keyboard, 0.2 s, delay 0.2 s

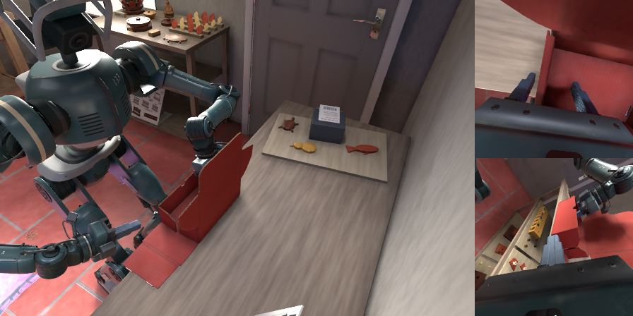R -267 707 520, 69 27 67, 32 -95 5, 0. L -49 715 685, 24 96 -12, -54 3 -84, 71. Base. Camera 742, 1 66 75, 100 -2 0

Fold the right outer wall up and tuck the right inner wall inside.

R> d2 f24 w2 i2 e8 l1 L> a6 f3 s3 i2 j3 z14
